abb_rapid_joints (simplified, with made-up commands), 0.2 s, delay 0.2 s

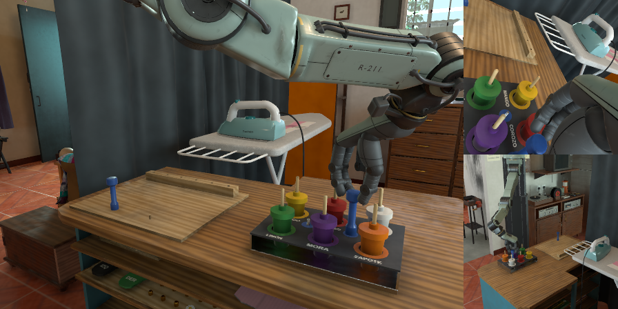R joints 17 50 34 37 -93 -101, 712 -67 136, -2 2 -100, 10 99 2, 28, tips 19 32 148, 31 79 150, 8 80 150, -14 49 79. Torso joints 710. Base. Camera 251 -484 349, 42 87 -23, 90 -44 -1
MoveAbsJ [16.9,50.3,33.9,37.0,-92.9,-101.4], v10, fine, tool0;
g_MoveTo 28.4;
Set_thumb [19.3,32.1,148.2];
Set_index [30.8,79.4,149.8];
Set_middle [8.4,79.8,149.7];
Set_ring [-13.7,48.5,79.3];
Set_torso [710.1];
Set_base [0.0,0.0,0.0];

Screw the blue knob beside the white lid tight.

MoveAbsJ [16.9,50.3,33.2,36.9,-92.4,-101.6], v20, fine, tool0;
g_MoveTo 19.5;
Set_thumb [19.3,36.1,148.2];
Set_index [30.8,74.4,149.8];
Set_middle [8.4,74.8,149.7];
Set_ring [-13.8,48.9,79.3];
